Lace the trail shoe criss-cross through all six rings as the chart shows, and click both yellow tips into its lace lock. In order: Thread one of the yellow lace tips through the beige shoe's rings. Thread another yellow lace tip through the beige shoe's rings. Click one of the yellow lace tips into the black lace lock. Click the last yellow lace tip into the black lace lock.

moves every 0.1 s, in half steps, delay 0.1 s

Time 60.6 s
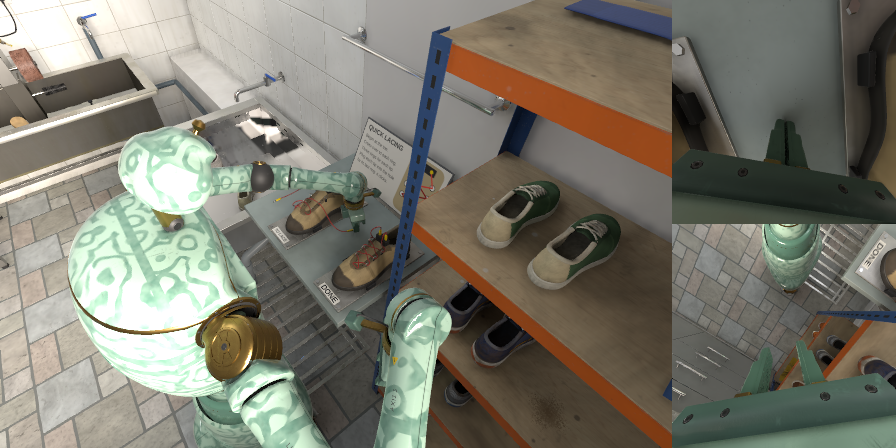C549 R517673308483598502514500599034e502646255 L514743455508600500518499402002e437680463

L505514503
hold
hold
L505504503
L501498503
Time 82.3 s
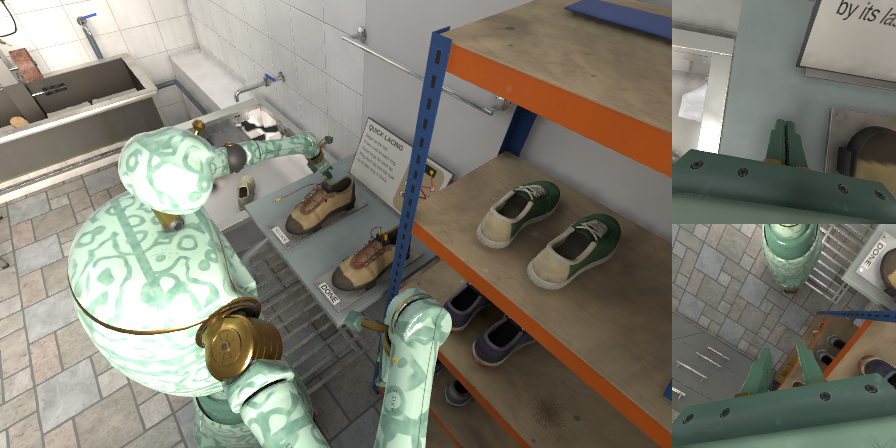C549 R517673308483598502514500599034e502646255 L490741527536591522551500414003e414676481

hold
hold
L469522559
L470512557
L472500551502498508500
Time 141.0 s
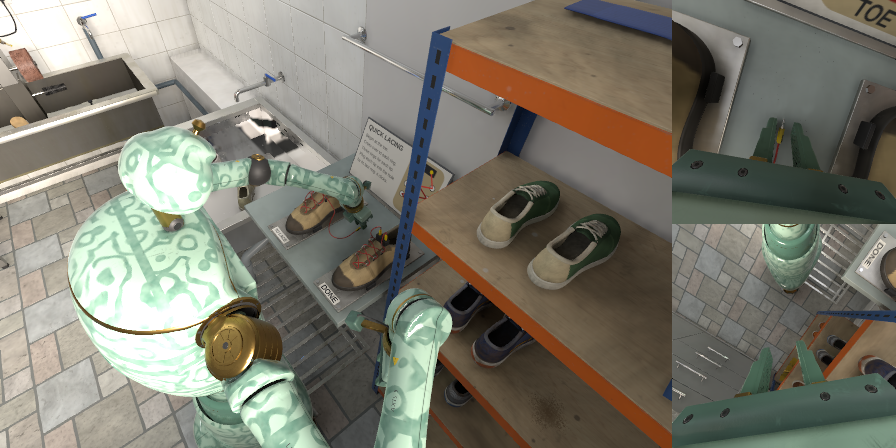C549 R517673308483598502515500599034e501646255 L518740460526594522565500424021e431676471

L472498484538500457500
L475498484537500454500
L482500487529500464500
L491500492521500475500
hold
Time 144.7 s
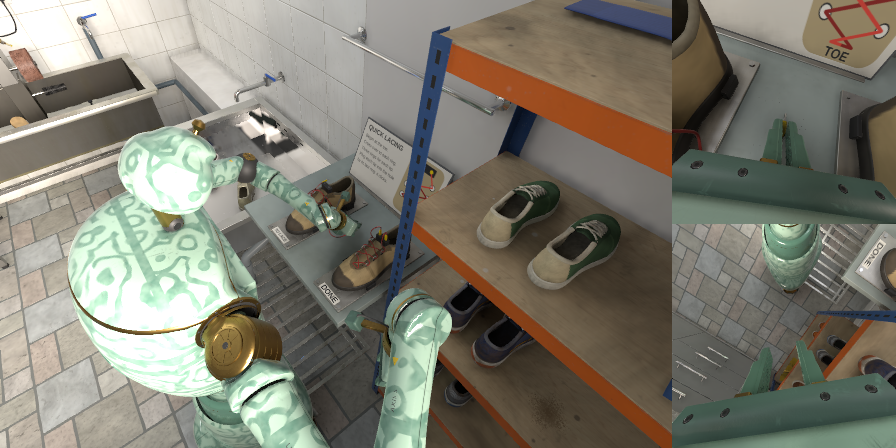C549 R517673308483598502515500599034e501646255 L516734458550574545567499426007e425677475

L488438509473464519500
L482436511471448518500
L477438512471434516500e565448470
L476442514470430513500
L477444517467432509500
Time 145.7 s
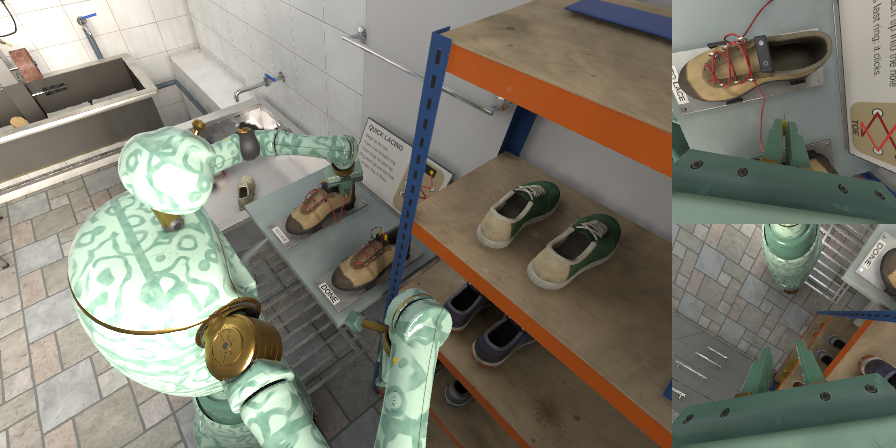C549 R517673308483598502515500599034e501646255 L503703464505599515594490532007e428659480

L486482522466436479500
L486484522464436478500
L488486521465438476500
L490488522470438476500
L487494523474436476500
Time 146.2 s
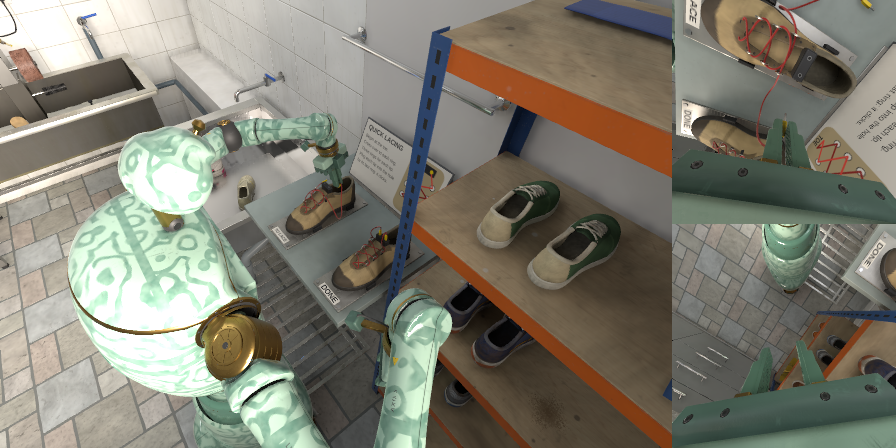C549 R517673308483598502515500599034e501646255 L498698469523597494560490579007e414659487

L488498525480434475500
L488502525484434475500
L489508524490434476500
L490514526495432476500
L490518526499430477500
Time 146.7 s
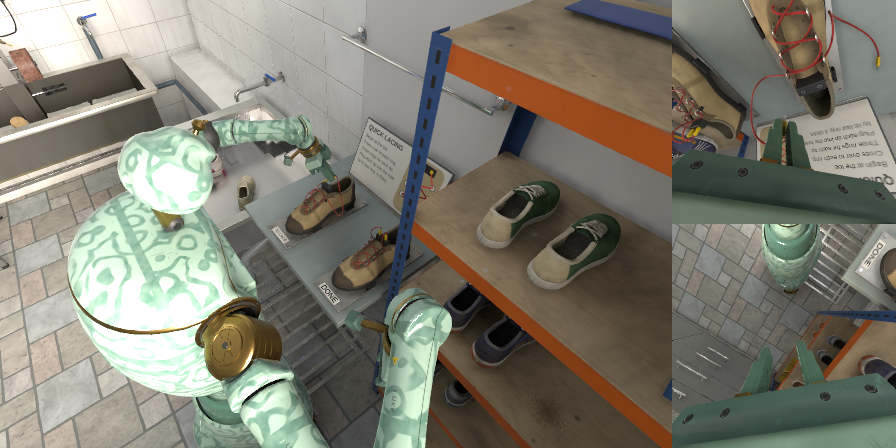C549 R517673308483598502515500599034e501646255 L493697475550587507492496600007e394663492

L489520528501430478500e516508495
L490524526502436480500
L492528523502444485500
L497528514500466491500
L502528508
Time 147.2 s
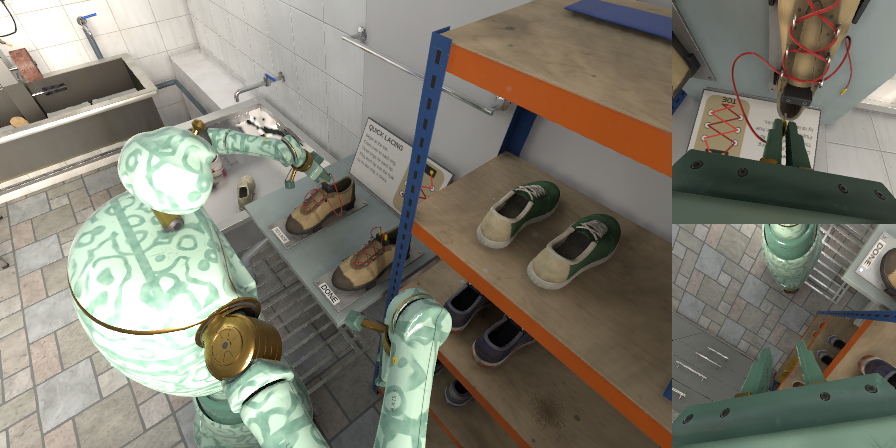C549 R517673308483598502515500599034e502646255 L490701480552577537443500582007e391667491

hold
L503514504
hold
hold
hold
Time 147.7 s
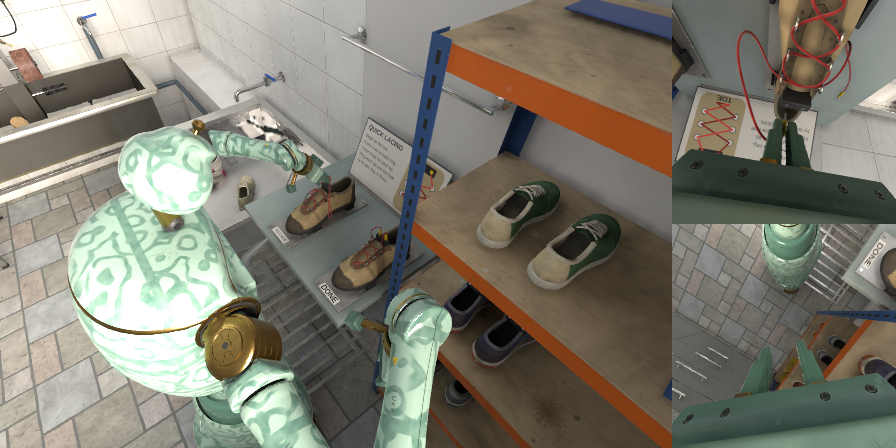C549 R517673308483598502515500599034e502646255 L490703480552577537442500582007e391668491

hold
hold
hold
hold
hold
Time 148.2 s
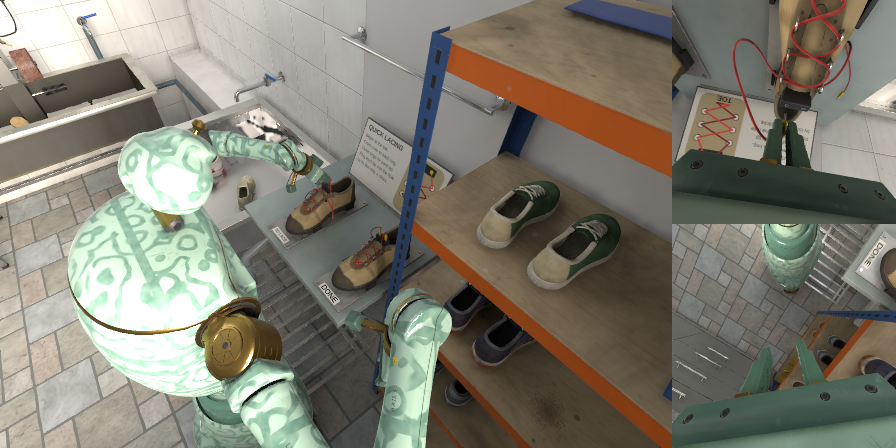C549 R517673308483598502515500599034e502646255 L490703480552577537442500582007e391668491

L502510505497498501500
hold
L504510505
hold
hold
hold
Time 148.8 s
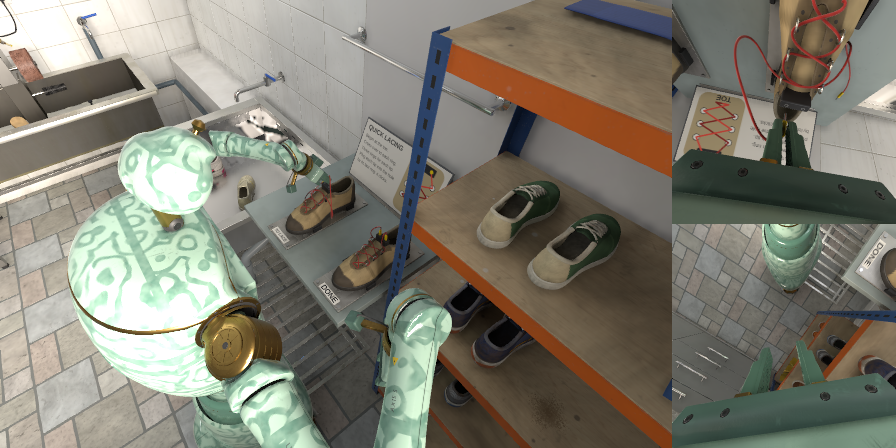C549 R517673308483598502515500599034e502646255 L490703480552577537442500581007e391668491

L503510504
L503514504
L503518502
L503518502
L503516502
L502516501
hold
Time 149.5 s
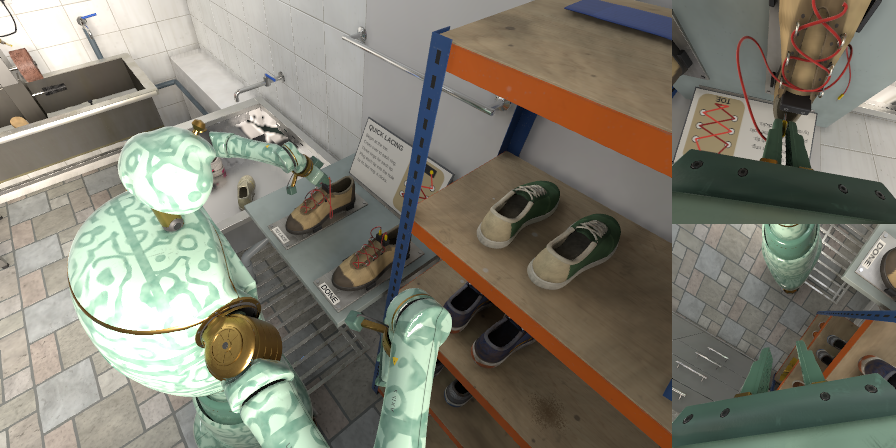C549 R517673308483598502515500599034e502646255 L490705479552577538442500581007e391668491

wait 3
L504510505
L504514505
L504518505
L503520504
L503520504
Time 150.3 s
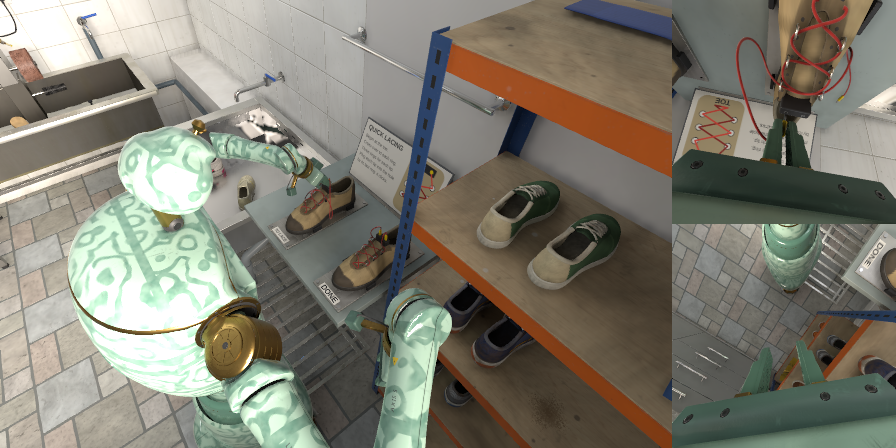C549 R517673308483598502515500599034e502646255 L490706479552577537442500581007e391669490

L504520505
L504522505
L504522505
L504522505
L503520504
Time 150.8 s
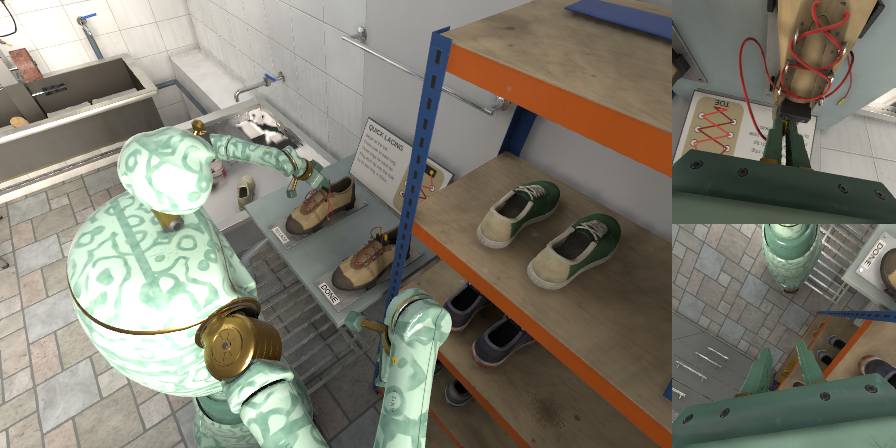C549 R517673308483598502515500599034e502646255 L490708479552577538442500581007e391670490

L503522504
L503524504
L502526505
L502526505
hold
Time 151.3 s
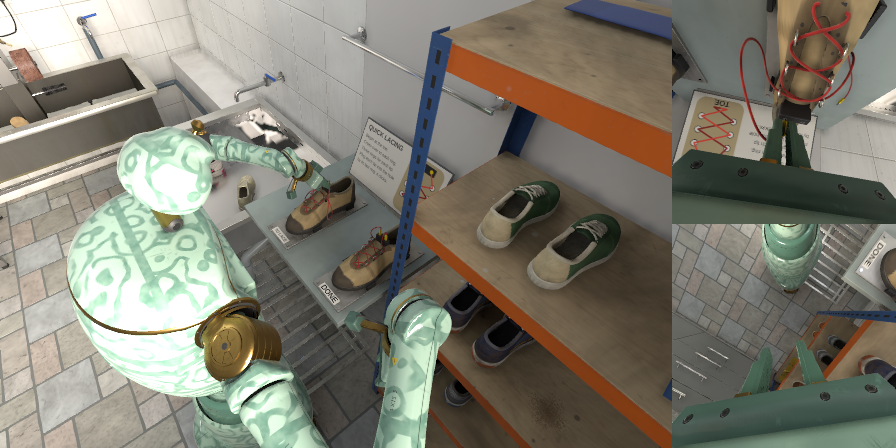C549 R517673308483598502515500599034e502646255 L490709479553576538442500581007e390670490

L503520504496500503500
hold
hold
hold
L504514505
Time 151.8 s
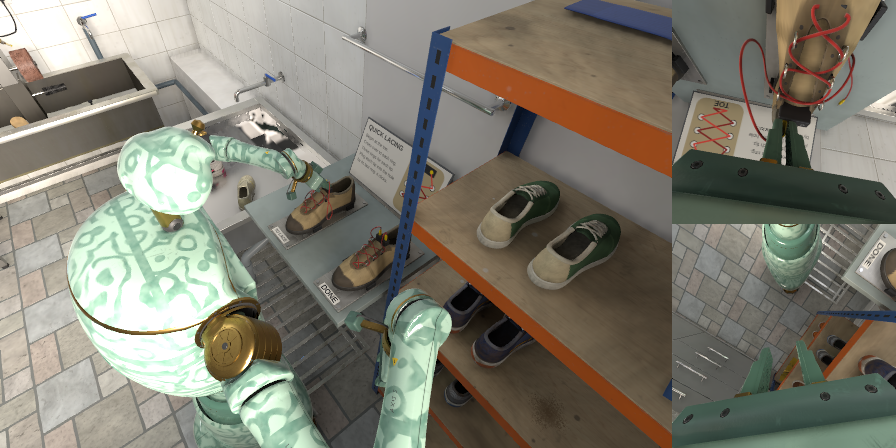C549 R517673308483598502515500599034e502646255 L490709479553576538442500581007e390671490

L504508505
hold
hold
hold
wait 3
L503508504497500501510
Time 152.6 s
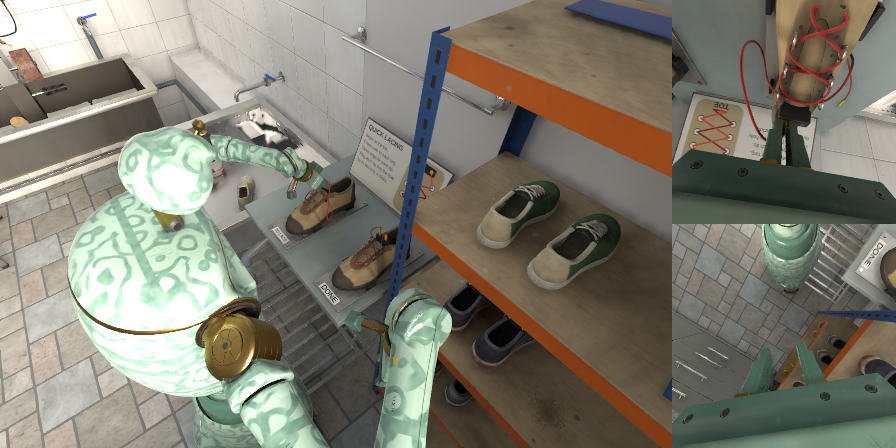C549 R517673308483598502515500599034e502646255 L490709479552577537442500581007e391670490

L503508504497500501507
hold
L505510503
L505510503
L500504500
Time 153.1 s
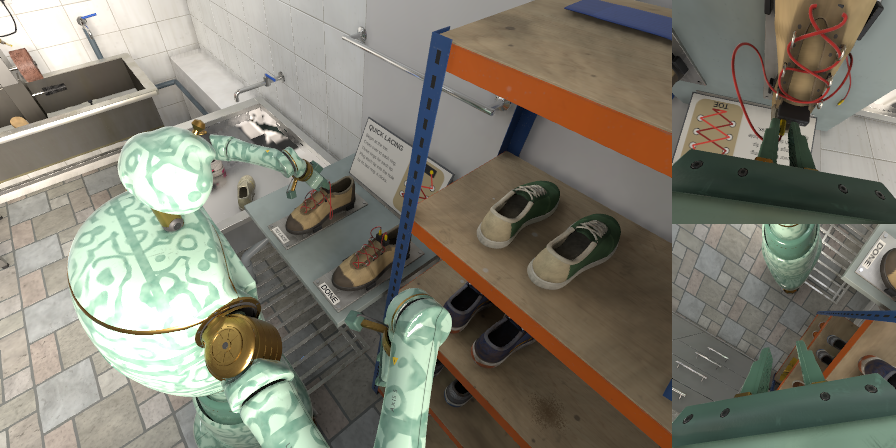C549 R517673308483598502515500599034e502646255 L490709479552577537442500581014e390670490

L495496497
L488484493496504503500
L482476492495510504503
L475474500494526510500
L467472506493544517500
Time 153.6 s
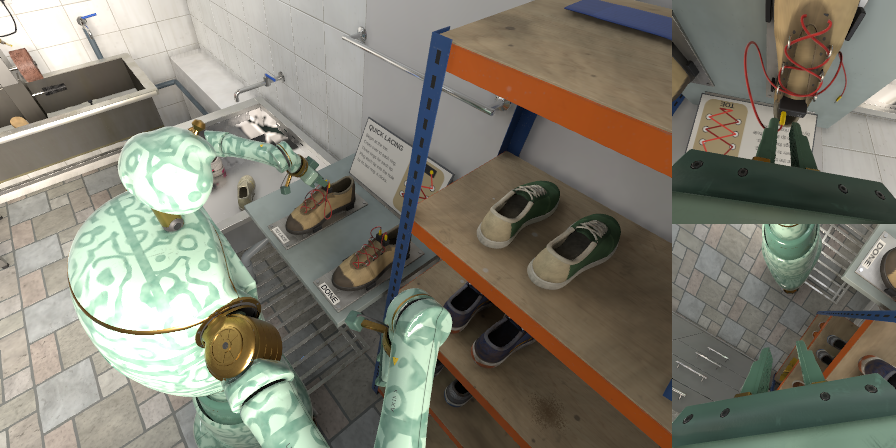C549 R517673308483598502515500599034e502646255 L486703477553578534447499585017e387668491

L462472511493560521500
L463474513493570524503
L468480516497572526500
L472486521500570528500
L476492526508570527500
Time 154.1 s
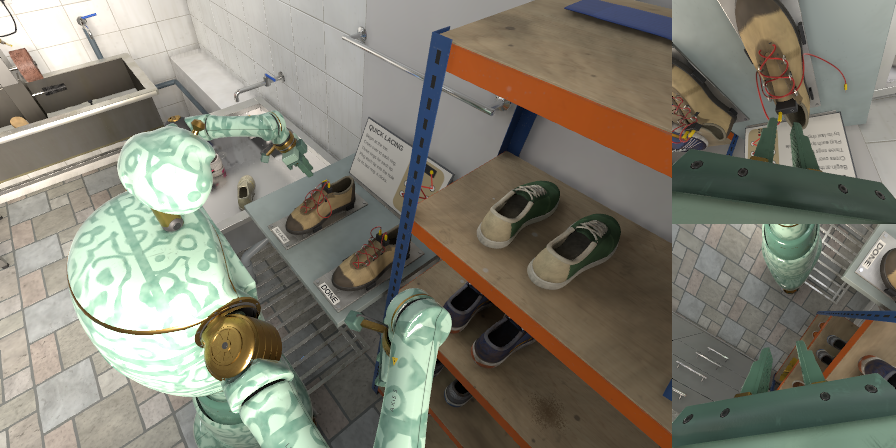C549 R517673308483598502515500599034e501646255 L474693481544590500509496600020e377658493

L482502529513570526500
L488512534518568526500
L492518539524566527500
L494522543527566526500
L496522544527566525500
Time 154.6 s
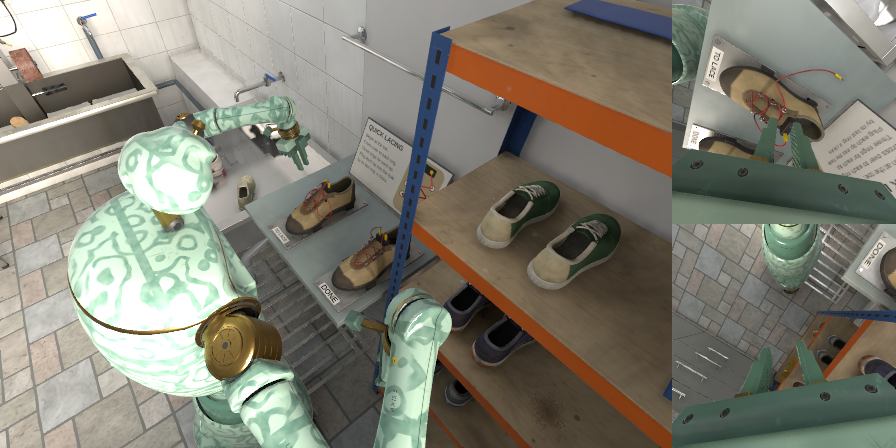C549 R517673308483598502515500599034e502646255 L469695488521598497562489577020e384657494

L497524542528564523500
L501526544529566521500
L505530544529568518500
L508532543529566514500
L511538545529566509500
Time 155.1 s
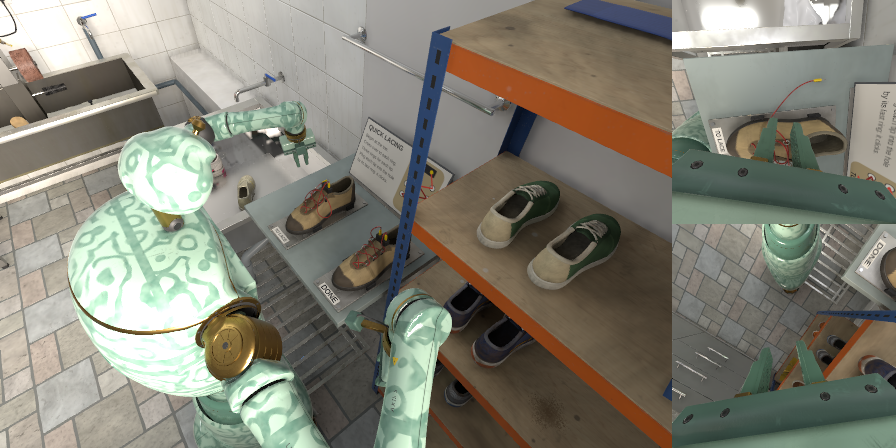C549 R517673308483598502515500599034e501646255 L468700499505598517597491524020e391659493

L516542546529566505500
L521546544529568498500
L526550544527568492500
L527554545526568490500e470512497
L532556545527568485500
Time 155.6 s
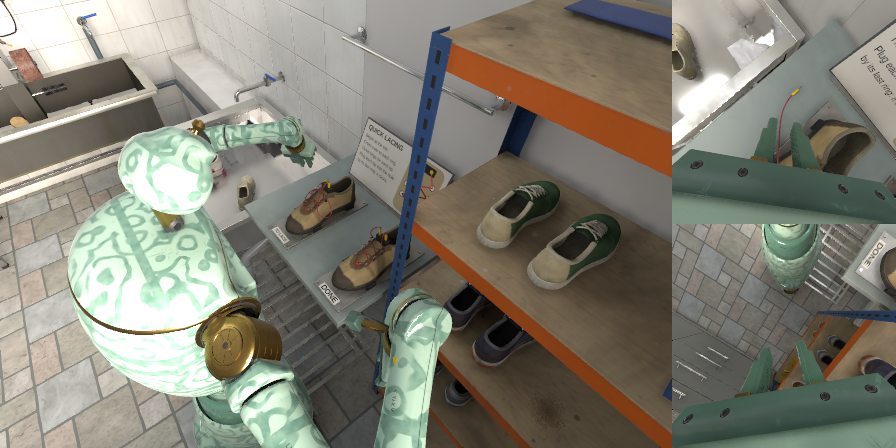C549 R517673308483598502515500599034e501645255 L472712511525589537589493455020e384669491

L533558544526568482500
L534560542526564482500
L527574534525550480500
L519584524523536476500
L511574513519522479500
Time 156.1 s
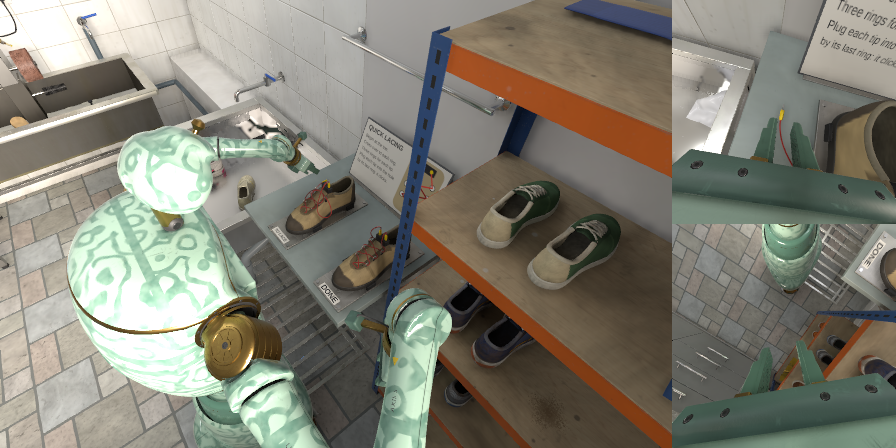C549 R517673308483598502515500599034e501645255 L478727519556574538558498418020e378674489

L507560504512512484500
L505538503
hold
hold
L504514505
hold
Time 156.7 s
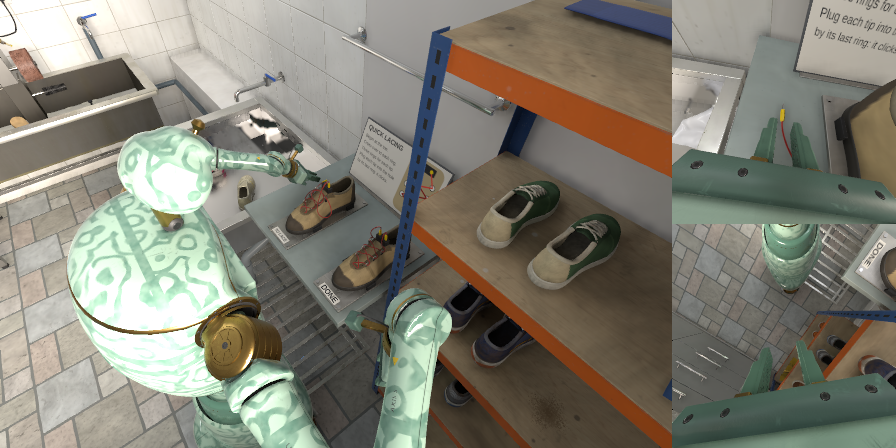C549 R517673308483598502515500599034e501645255 L478735520566564539551500414020e376679486

hold
L503512504
hold
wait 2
L513518510499498502500
L522524514499496502500
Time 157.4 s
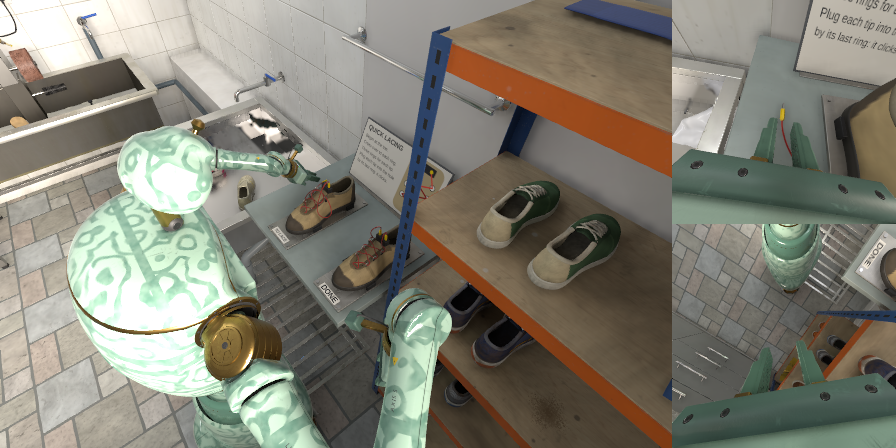C549 R517673308483598502515500599034e501645255 L478735520566564539551500414020e376679486

L532532520497494501500
L536536525497490501500
L531538522498492503500
L523538515
L515534511497500501500
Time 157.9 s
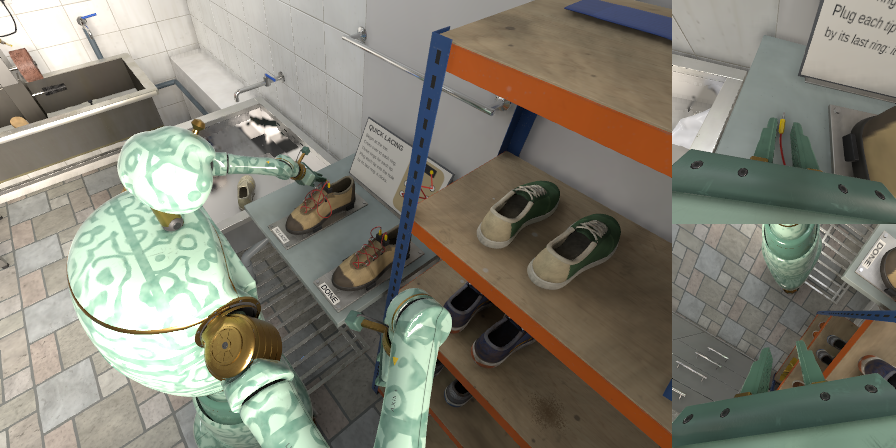C549 R517673308483598502515500599034e501645255 L484740524563564544558500418020e385684484

L507526508
L506520506
hold
L506516506
L506516506498500503480
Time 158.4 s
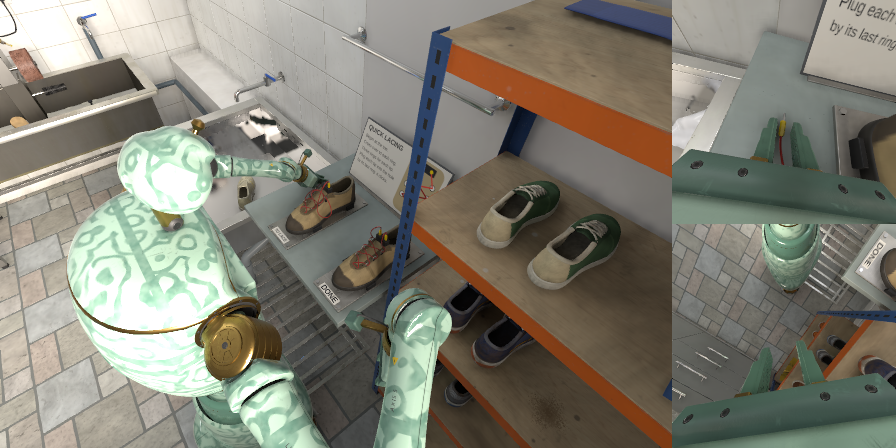C549 R517673308483598502515500599034e501645255 L486743524563564545558500419020e388685483

hold
hold
hold
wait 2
L506506506494502506500
L506492506491502509500
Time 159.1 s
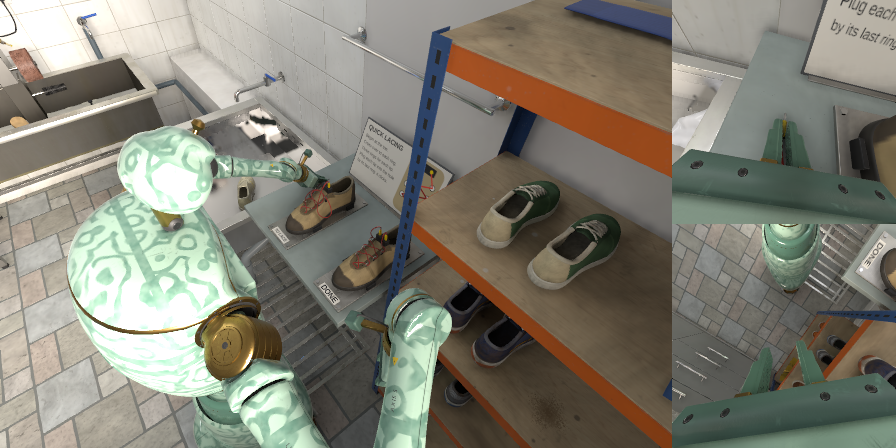C549 R517673308483598502515500599034e501645255 L486743524562564545559500419007e388686483

L504476505486502517500
L503460504481498521500
L497450494476486523500
L489446482474470522500
L483446472474454518500
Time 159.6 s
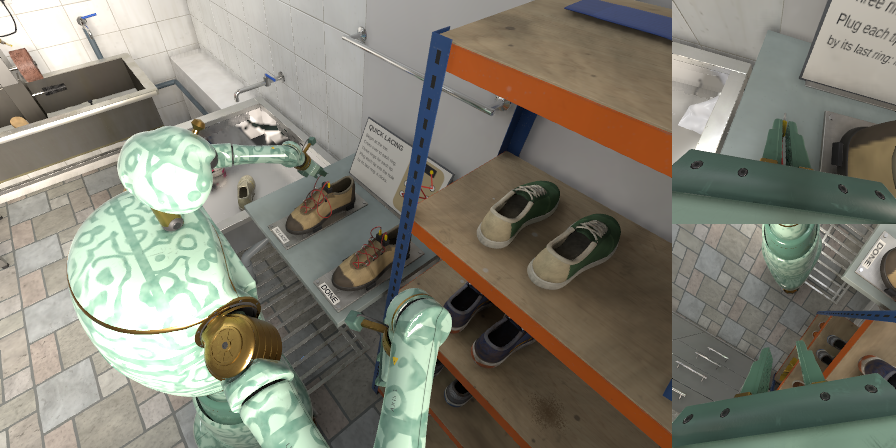C549 R517673308483598502515500599034e501645255 L484730523548579539565498424007e390676488

L477444467475440516500
L477446464473434515500
L479450463473434512500
L483454465472436509500
L488458468469436506500
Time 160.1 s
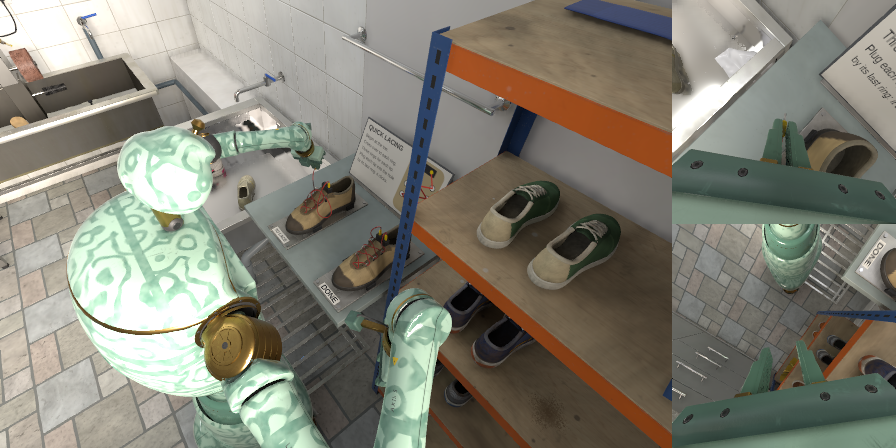C549 R517673308483598502515500599034e501645255 L478715513519591537594494467007e395671489

L493462471468436500500
L500468472466438495500
L507474476466438490500
L512478479465438485500
L515482481464438482500
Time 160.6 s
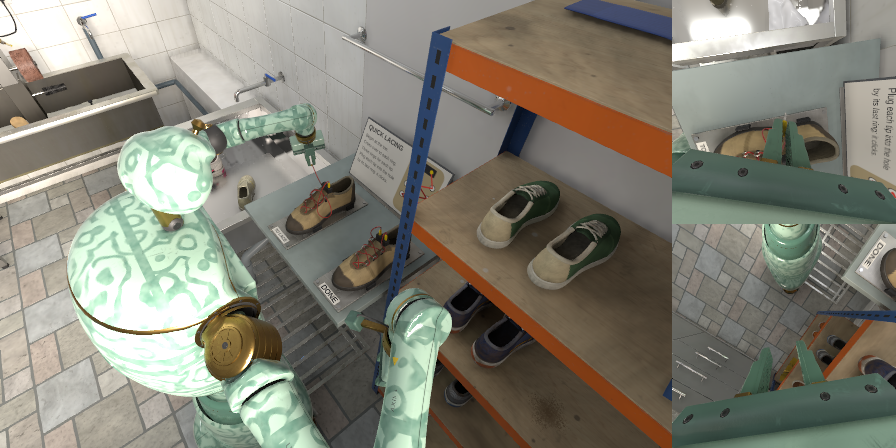C549 R517673308483598502515500599034e501645255 L475703503506599516595490528007e400664490

L517482482466438479500
L516484484469440478500
L517486482469440478500
L517490482472440477500
L519494483477440476500
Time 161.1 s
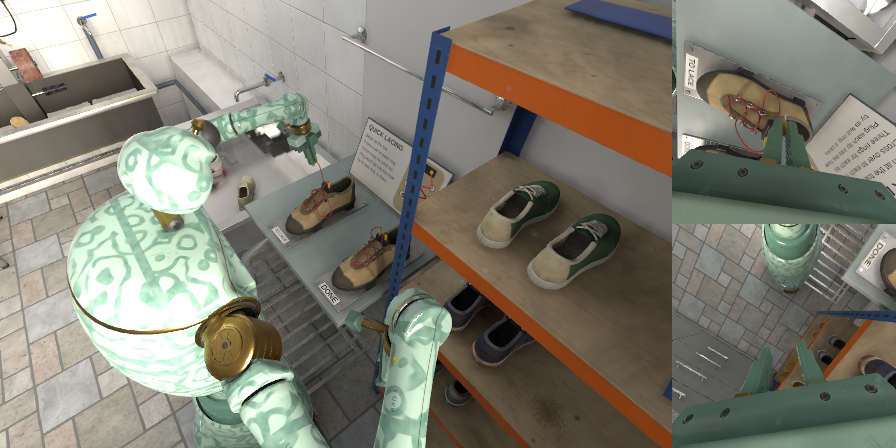C549 R517673308483598502515500599034e501645255 L478697496524597494560490579007e394662492

L520498484482438474500
L519504483486436476500
L519510483492436477500
L520514484497436477500
L519518486498434478500
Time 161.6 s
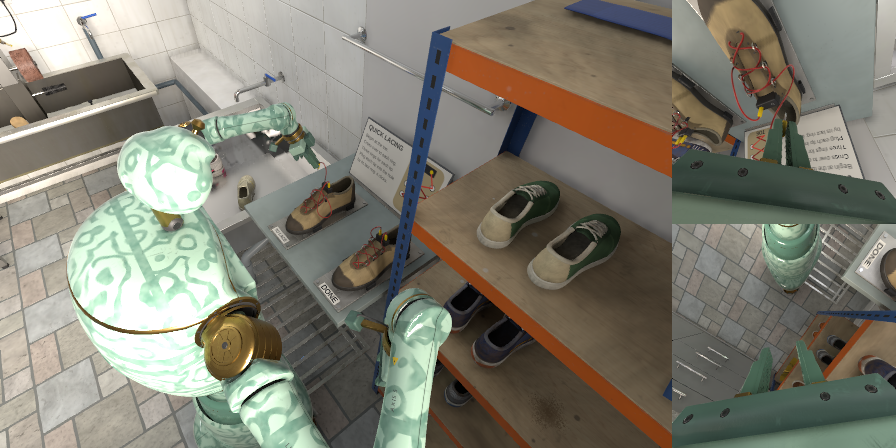C549 R517673308483598502515500599034e501645255 L481696490548588503502495600007e382664492

L518522485500432479500
L517524486501438482500
L517524491500450484500
L511526497499470490500
L504528500
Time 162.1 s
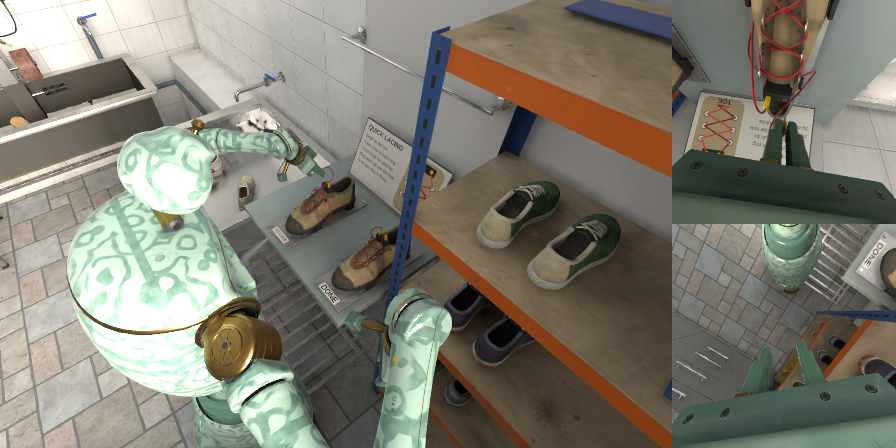C549 R517673308483598502515500599034e501645255 L486700485554577535445501583007e384669491

L503522504
hold
hold
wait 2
L505512503
L505516503
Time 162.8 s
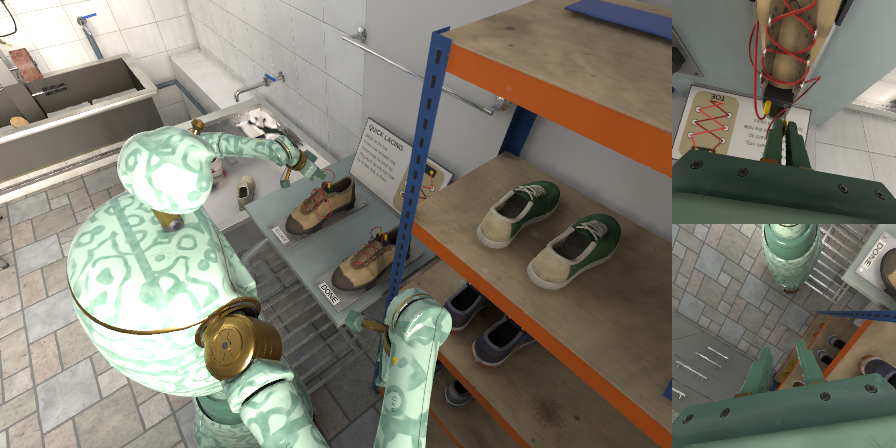C549 R517673308483598502515500599034e501645255 L485702485553576536443501582007e384670490

L505520503
L508520502
L508520502
hold
L503514502
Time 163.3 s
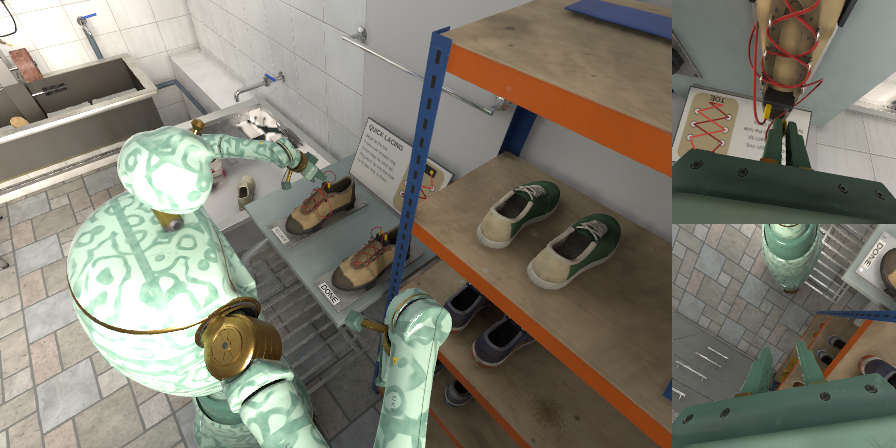C549 R517673308483598502515500599034e501645255 L486705485553576536443501582007e385671490

hold
hold
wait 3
L504512505
L504516505
L503520502
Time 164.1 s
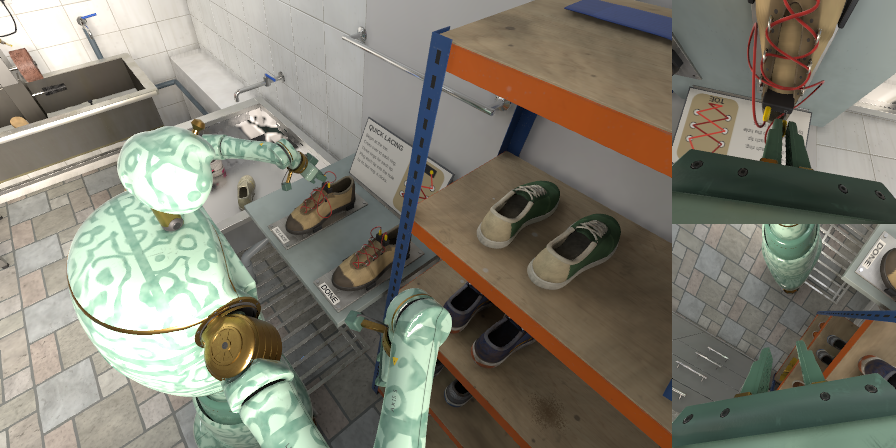C549 R517673308483598502515500599034e501645255 L486706485553577536443501582007e385671490

L503522502
L504522505
L504522505
L504524505
L504522505
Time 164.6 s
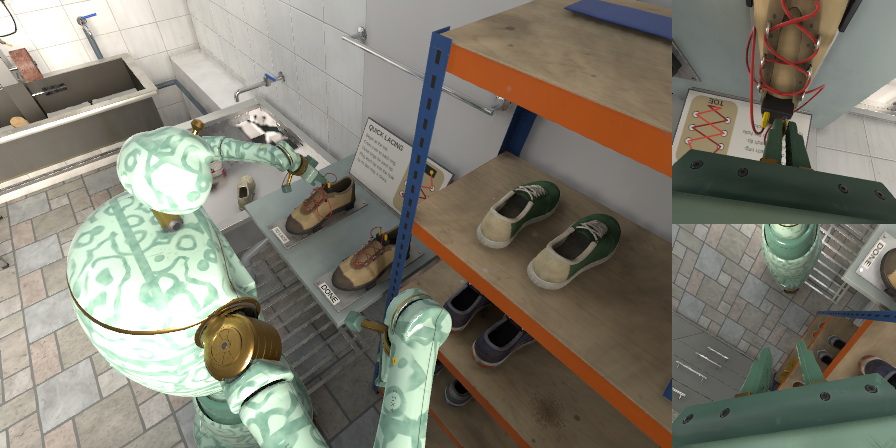C549 R517673308483598502515500599034e501645255 L486708485554576536443501582007e384672490

L503524504
L503526504
L503528504
L503530504
hold
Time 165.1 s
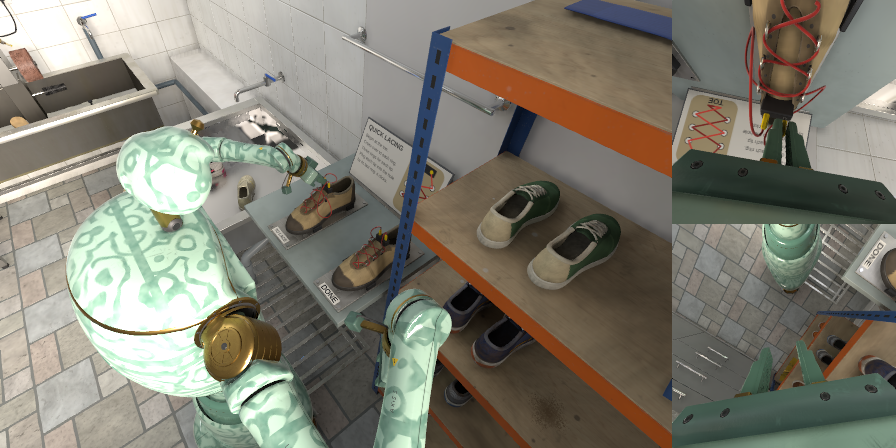C549 R517673308483598502515500599034e501645255 L486709485554575537443501582007e384673489

hold
hold
L503514504
L503508504
hold
hold
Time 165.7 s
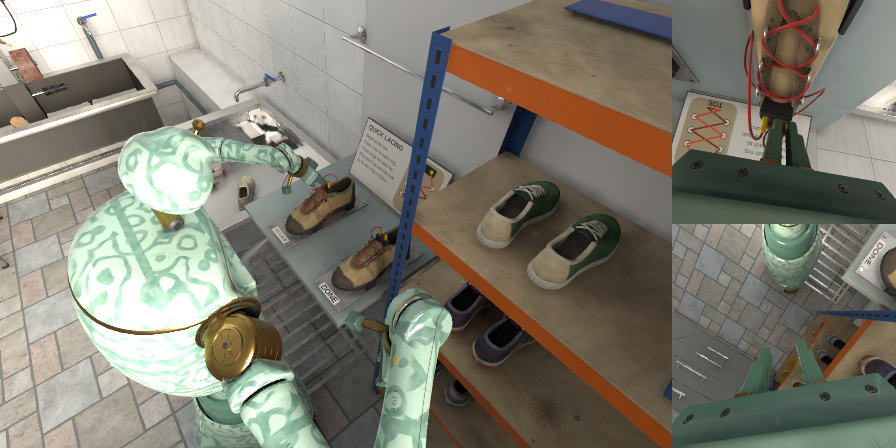C549 R517673308483598502515500599034e501645255 L486709485553577536443500582007e384673489

hold
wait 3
L504508505497498501510
L504508505497498501507
L504510500
hold
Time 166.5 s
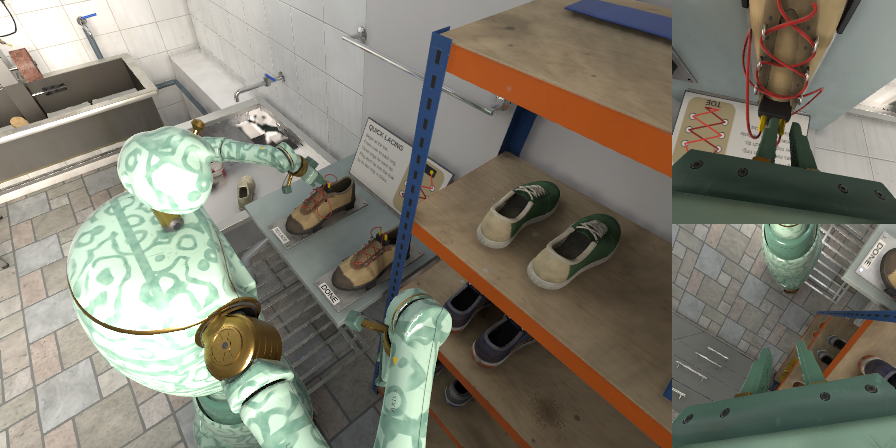C549 R517673308483598502515500599034e501645255 L486709485553577537442500582014e384672489

hold
L503504499
L497496496
L491484492
L487470490496500500506
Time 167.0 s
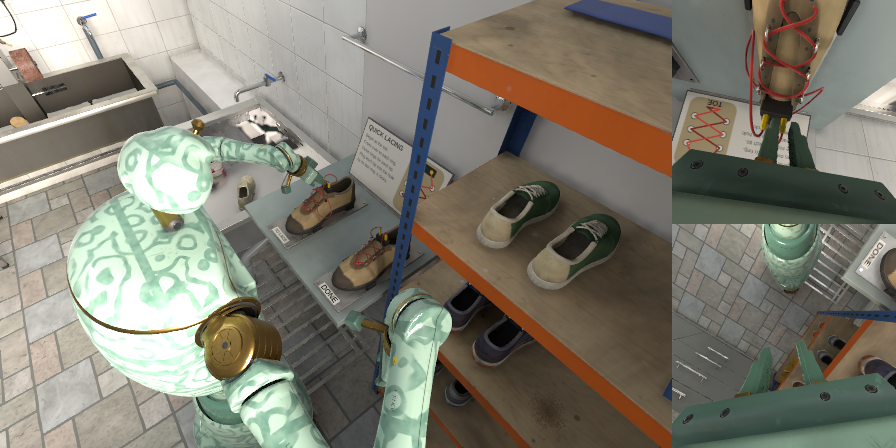C549 R517673308483598502515500599034e501645255 L485707484553577537442500582014e383671490

L487450490
L491434492496500500507
L493424496495502502500
L496418500496502503505
L497424501
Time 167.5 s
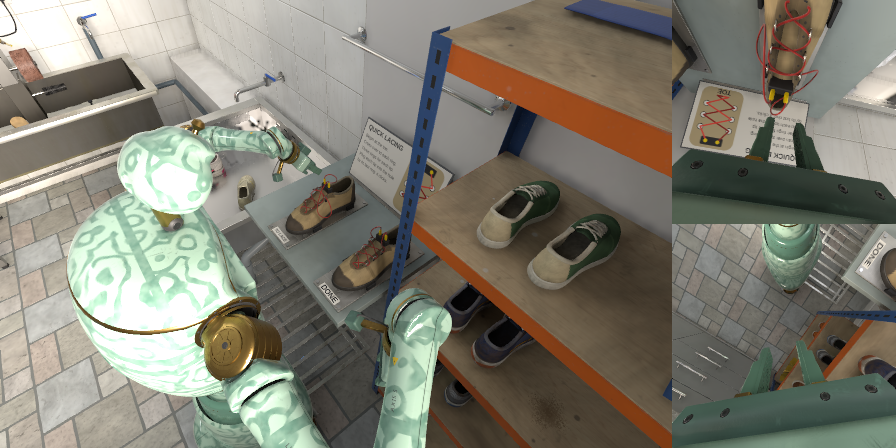C549 R517673308483598502515500599034e501645255 L481690481553576537443500582027e382665492

L498438499498504503500
L499460502
L502480505
L503496506
L504504505
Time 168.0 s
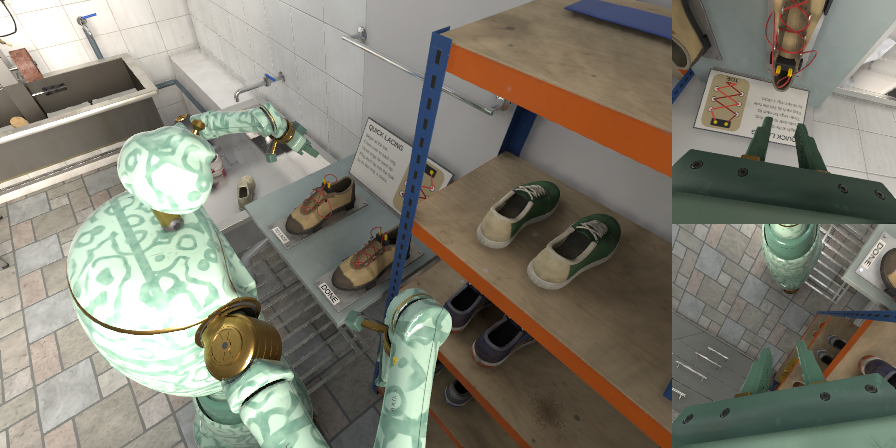C549 R517673308483598502515500599034e501645255 L479673480553577537443500582032e384658493

hold
hold
hold
hold
hold
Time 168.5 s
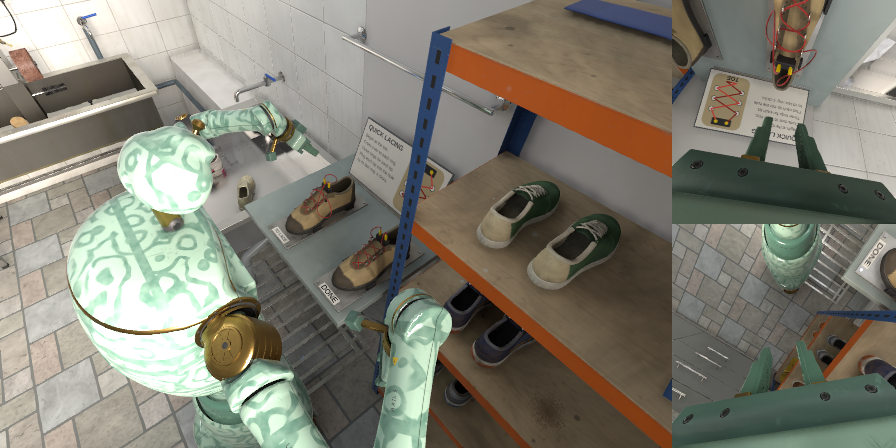C549 R517673308483598502515500599034e501645255 L479672480553577536443500582032e384657493

hold
hold
hold
hold
hold
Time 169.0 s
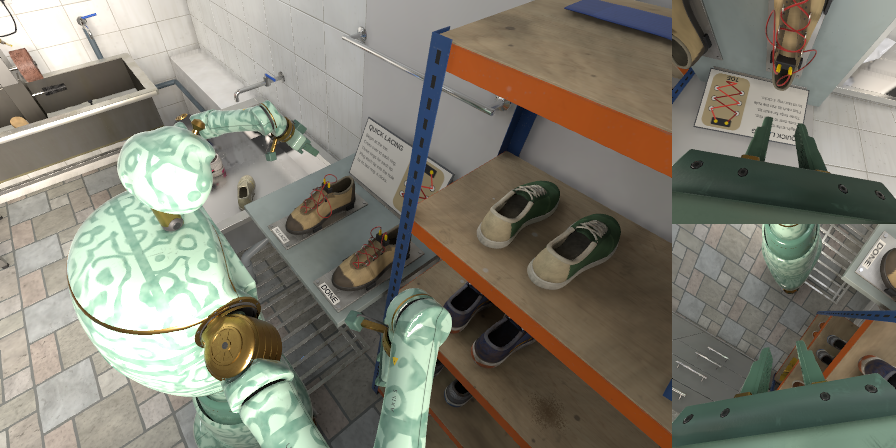C549 R517673308483598502515500599034e501645255 L479672480553577536443500582032e384657493

done
